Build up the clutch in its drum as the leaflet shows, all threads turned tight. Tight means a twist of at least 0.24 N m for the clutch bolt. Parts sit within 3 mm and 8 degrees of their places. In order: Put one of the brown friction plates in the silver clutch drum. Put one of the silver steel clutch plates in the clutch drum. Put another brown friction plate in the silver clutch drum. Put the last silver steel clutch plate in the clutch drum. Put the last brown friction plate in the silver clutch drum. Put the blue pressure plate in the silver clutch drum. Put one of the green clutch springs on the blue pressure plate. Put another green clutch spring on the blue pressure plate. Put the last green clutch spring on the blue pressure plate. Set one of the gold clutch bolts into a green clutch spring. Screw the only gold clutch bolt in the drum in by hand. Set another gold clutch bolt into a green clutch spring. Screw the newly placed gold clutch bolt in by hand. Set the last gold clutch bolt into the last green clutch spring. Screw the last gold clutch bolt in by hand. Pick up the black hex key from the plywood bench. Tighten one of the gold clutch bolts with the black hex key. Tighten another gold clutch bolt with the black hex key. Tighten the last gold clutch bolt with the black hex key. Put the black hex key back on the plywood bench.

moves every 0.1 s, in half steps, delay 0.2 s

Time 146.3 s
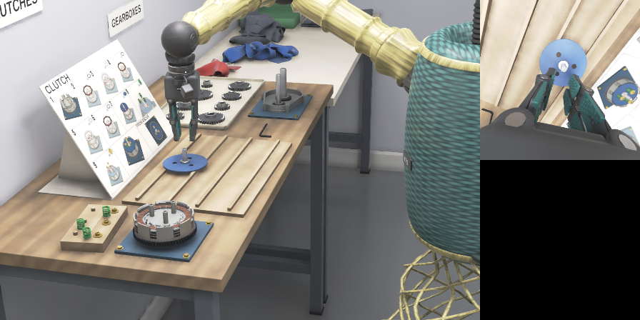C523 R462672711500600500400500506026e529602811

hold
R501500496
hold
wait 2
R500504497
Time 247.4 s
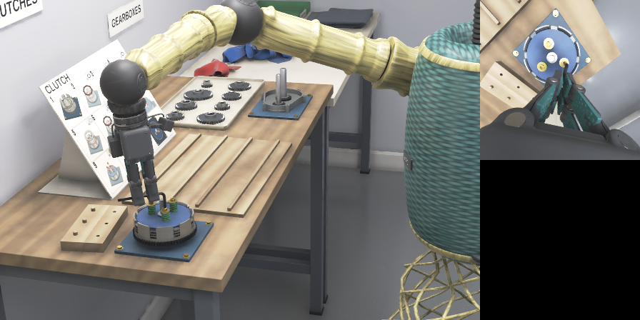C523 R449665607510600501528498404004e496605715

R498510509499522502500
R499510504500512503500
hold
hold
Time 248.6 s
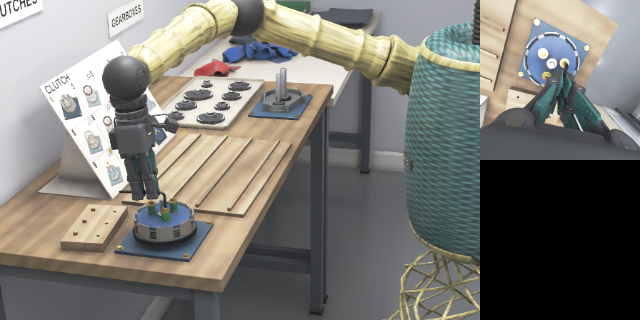C523 R449666612509600496482498402004e497601722

R503506510502534501500
R506506509500534503500
R506506509500532503500
R506506509502532501500
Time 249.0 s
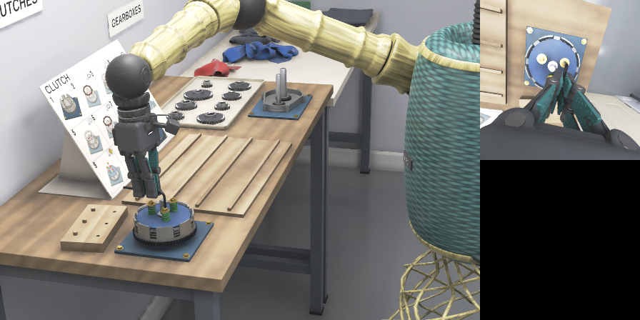C523 R449666614508600495459499409004e499598724

R507506508503532500500
R507506508502532501500
R507506508502532501500
R507506508502532501500
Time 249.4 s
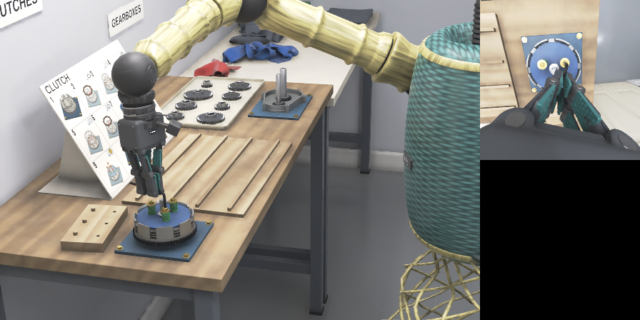C523 R450666616506600493438498422004e500595728

R508506506502532501500
R508506506502532501500
R509504504503534500500
R509506504501532498500
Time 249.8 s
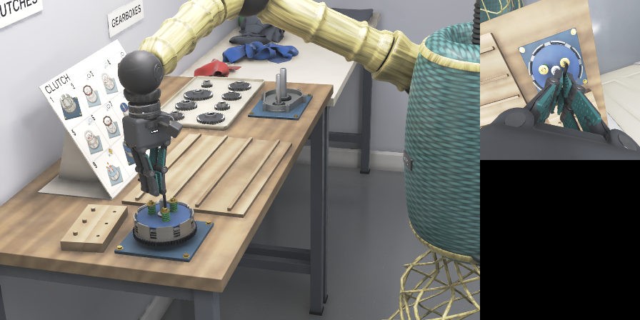C523 R452666618504600492421498439004e502591730

R509506504500528500500e512478501
R509506504500524500500
R506506502503514500500
hold
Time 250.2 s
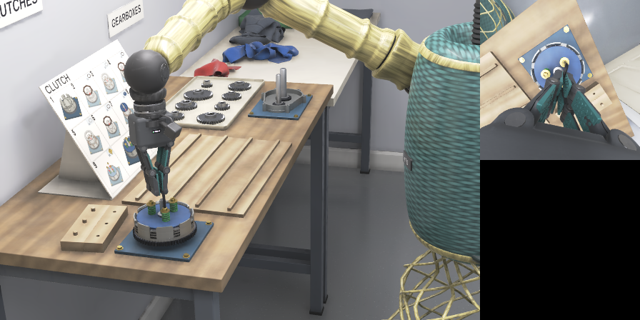C523 R454666619503600491410498457004e504587732

R501506498
hold
hold
R501502498502498501500
R501498498502496501500
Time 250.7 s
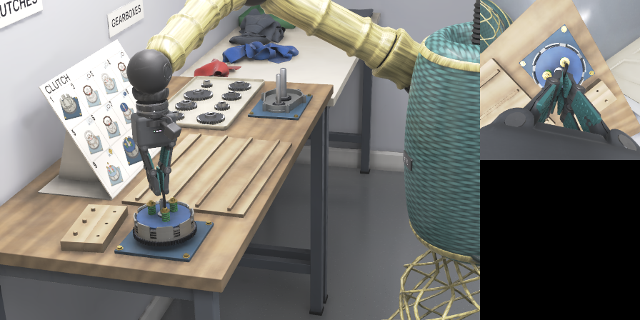C523 R455666619502600491406499465004e505586731

R501494498
R498490499500494500500
R494488495500476500500
R489490492500452500500
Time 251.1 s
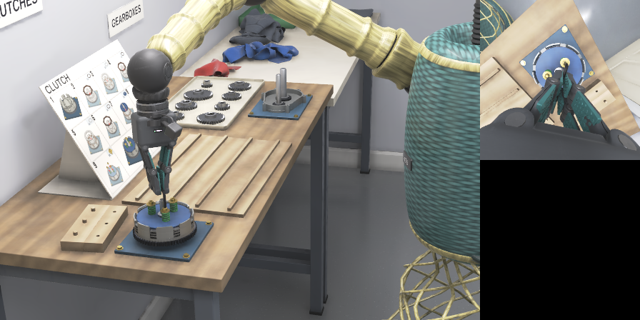C523 R455665619502600492407498463004e505585731

R485492484500428500500
R486494475502412501500
R488496469502406501500
R492498467502404501500e483538455
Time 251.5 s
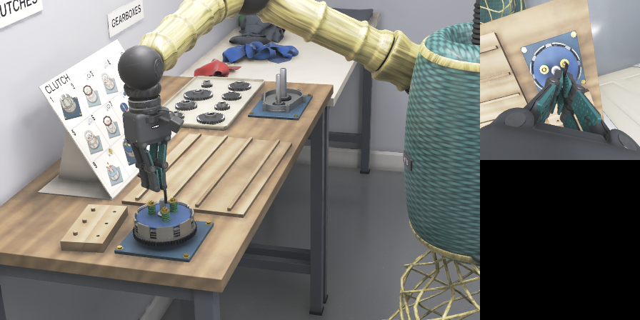C523 R452663616505600493431498428004e502591729

R498502466500402500500e487532453
R505502466500406500500
R508502469502420501500
R508504476502438501500
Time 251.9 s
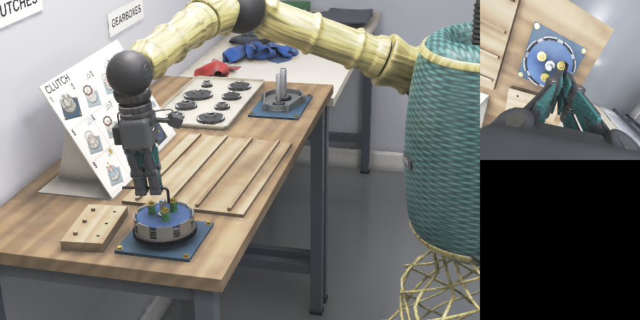C523 R451663609509600498496498400004e498599720

R505504486500464500500
hold
R502500501
hold
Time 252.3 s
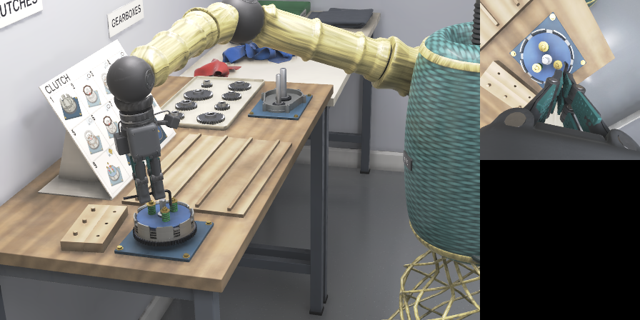C523 R452663605509600502534499406004e497603714

hold
hold
R491502506
R481506509
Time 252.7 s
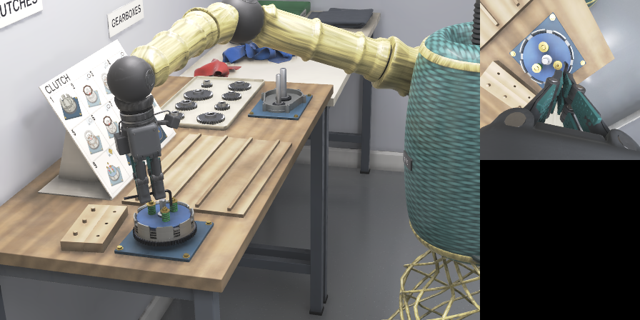C523 R452663605509600501534498406004e497603714

R483506510497500500500
R491506506
R496504502
R498506499502500501500
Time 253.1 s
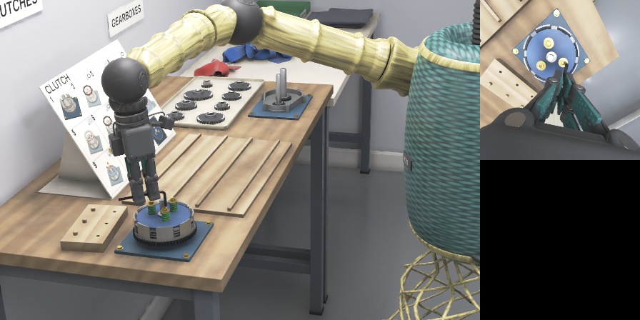C523 R449664606509600500534497406004e497605715

R500506500
R499506502500502500500
R499506502500508500500
R499506504500516500500
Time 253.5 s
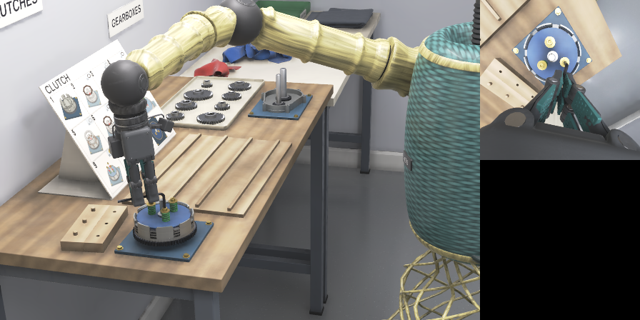C523 R449666607508600501534498406004e496605715

R498504506500520500500
R500502507499522502500
R500502507499522502500
R498502506500520500500
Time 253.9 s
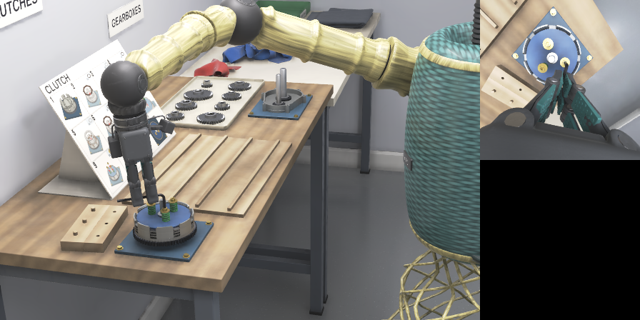C523 R448666608509600500524498403004e496605716

R499502504500514500500
hold
hold
hold
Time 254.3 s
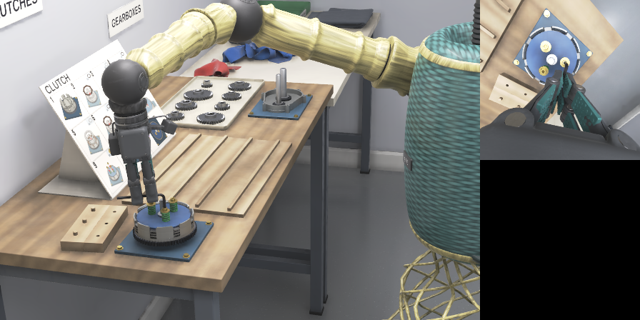C523 R448666609508600498510498401004e496604718

R501504513500544500500
R504504528500586500500e510468537
R510502534500602500500e515458543
R515502531501602498500e520454540
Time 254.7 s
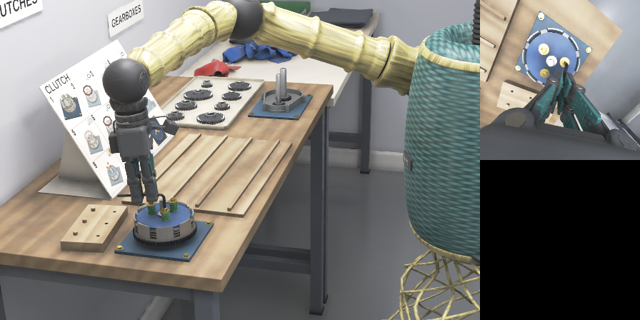C523 R448666611508600496488497401004e497603720

R520502527501600498500e522452534
R523502522500598497500e525448526
R527502517500598497500
R531502513500598497500
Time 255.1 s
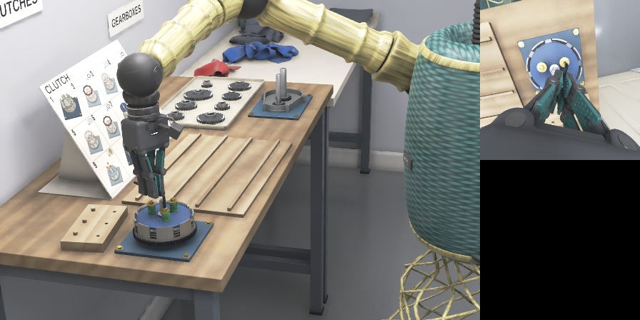C523 R452666617503600492424497436004e501593729

R532502507500598497500
R534500500500598497500e541436481
R535500493500600497500e548432466
R535500486498602499500e549434454
